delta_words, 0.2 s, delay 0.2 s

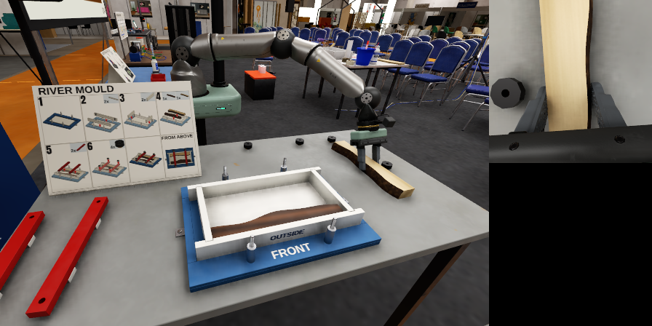R 440 418 667, 12 91 -40, -95 0 -30, 46. Base. Camera 437, 1 53 85, 100 -3 0

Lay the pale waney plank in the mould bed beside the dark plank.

R up 18 close 10 B500500500
